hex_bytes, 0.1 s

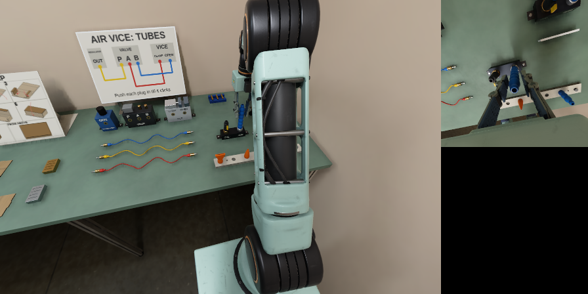R 96 462 619, -1 100 1, 97 0 22, 34. Base. Camera 597, 0 75 66, 100 0 0

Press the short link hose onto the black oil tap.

7FF80479F8007F4800C05800800800
